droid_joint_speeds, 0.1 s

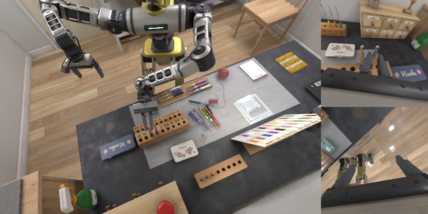R joints -7 112 19 123 -66 88 -143, 323 -336 254, 0 0 -100, 0 -100 0, 110. L joints 95 1 -113 89 35 -83 112, 566 -25 156, 86 14 -49, 16 -99 0, 17. Torso joints 348. Base. Camera 822 113 835, -47 -12 -87, -6 99 -10

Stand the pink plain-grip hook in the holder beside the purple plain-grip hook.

[0.02, -0.01, -0.01, 0.01, 0.00, 0.01, 0.01, 0.00, 0.09, 0.03, 0.09, 0.28, 0.06, -0.23, 0.05, 0.85, 0.000, 0.000, 0.000, 0.00]
